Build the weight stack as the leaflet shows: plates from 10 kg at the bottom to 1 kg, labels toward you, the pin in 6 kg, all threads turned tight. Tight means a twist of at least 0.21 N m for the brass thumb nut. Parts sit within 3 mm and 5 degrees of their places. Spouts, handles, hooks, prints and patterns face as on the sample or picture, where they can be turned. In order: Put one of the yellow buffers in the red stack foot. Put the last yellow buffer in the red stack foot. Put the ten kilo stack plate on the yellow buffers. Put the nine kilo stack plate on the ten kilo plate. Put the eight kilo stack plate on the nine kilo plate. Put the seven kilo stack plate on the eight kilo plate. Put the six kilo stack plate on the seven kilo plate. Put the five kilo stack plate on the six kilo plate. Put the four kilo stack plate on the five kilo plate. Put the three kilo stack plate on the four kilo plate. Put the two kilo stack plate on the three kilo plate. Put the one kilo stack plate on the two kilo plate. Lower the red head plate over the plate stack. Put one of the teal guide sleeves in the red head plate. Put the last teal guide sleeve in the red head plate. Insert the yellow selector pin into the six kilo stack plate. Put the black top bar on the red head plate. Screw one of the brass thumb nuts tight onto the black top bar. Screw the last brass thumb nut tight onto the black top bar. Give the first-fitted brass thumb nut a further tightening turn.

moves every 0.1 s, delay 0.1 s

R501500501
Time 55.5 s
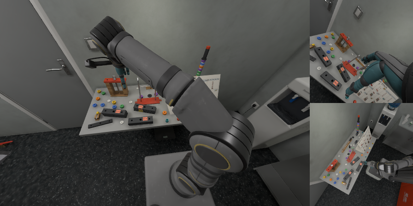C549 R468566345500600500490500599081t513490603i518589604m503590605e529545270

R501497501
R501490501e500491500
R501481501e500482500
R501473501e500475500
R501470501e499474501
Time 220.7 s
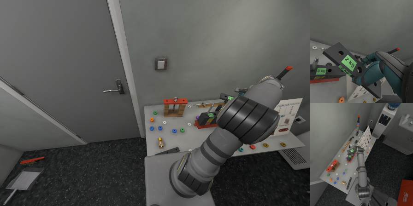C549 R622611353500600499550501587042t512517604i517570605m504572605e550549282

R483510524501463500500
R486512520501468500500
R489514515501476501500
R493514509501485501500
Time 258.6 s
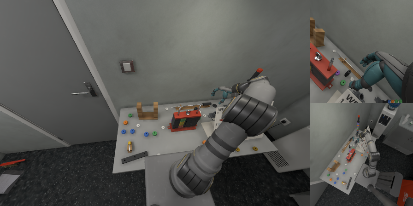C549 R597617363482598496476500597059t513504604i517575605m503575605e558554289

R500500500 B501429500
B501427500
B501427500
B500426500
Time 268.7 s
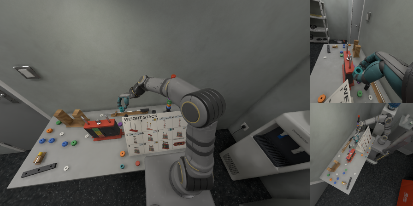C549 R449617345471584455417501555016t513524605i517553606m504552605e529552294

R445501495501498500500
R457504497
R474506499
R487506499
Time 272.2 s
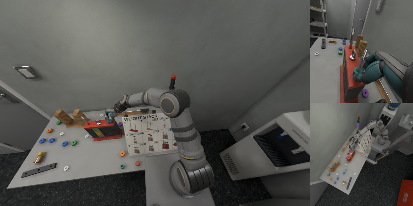C549 R425646343472588461416497554017t513523605i517553606m503552605e517567311

R503488503t500498500i500502500m500502500
R506478507500501500500t500498500i500502500m500503500
R516469517499506500500t500495500i500506500m500507500e506483485
R527465524499511500500t500493500i500509500m500510500
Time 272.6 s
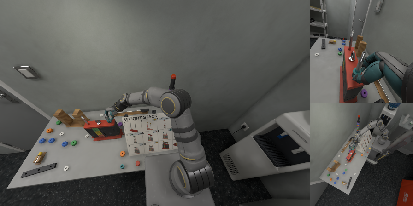C549 R426641345472588461416497554023t513520605i517556606m503555605e518564308

R536461515499514499500t500495500i500507500
R541458499500513499500
R542458481500511499500
R542462470500508500500
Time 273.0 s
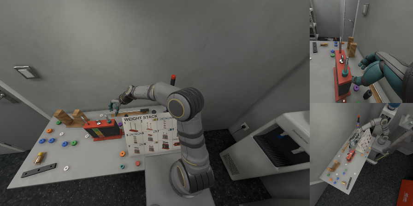C549 R438627348466588466426498567036t513515605i518564606m503564605e526553295

R545470466500507500500
R549477466499506500500
R551486470498506501500
R548492474498505501500
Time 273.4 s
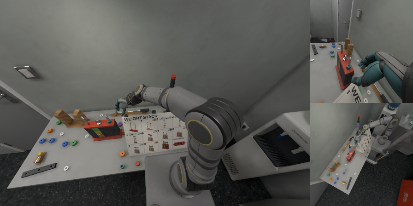C549 R455616337463588469433498574037t513515605i518564606m503564605e530545270

R532497484
R516499493499501500500
R504500499
hold
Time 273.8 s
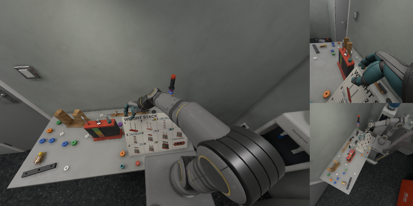C549 R465615331461587470436498577037t513515605i518564606m503564605e531545261

hold
hold
hold
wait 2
B500502500
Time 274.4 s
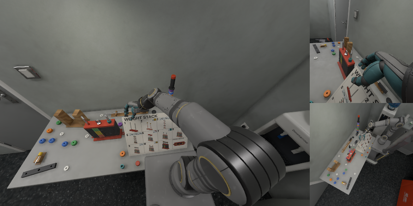C549 R465615331461587469436498577037t513515605i518564606m503564605e531545261

B499507500
B497514500
B496522500
B495530499
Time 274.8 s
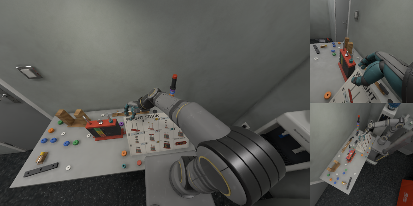C549 R464615331461587469436498576037t513515605i518564606m503564605e530545261

B494537499
B492543499
B491549499
B490554499
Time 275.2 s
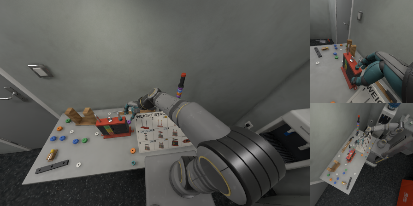C549 R465615331461587469436498576037t513515605i518564606m503564605e533545262

B490558500
B489562499
B489566499
B488569499
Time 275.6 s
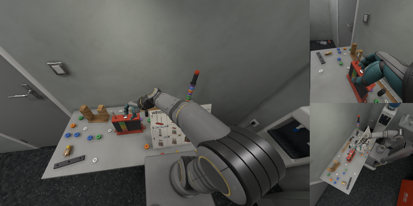C549 R465615331461587469436498577037t513515605i518564606m503564605e534545262

B488570499
B487570499
B487570499
B488569499
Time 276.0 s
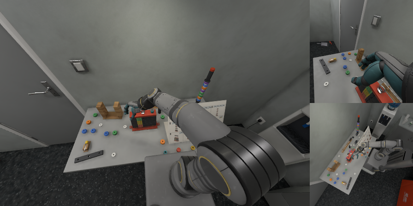C549 R465615331461587469436498577037t513515605i518564606m503564605e531545261

B489568499
B489565499
R501500501 B489561499
B490557499
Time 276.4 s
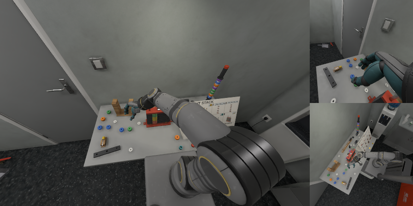C549 R465615331461587469436498577037t513515605i518564606m503564605e531545261

B491552499
B492546499
B493540499
B494534499
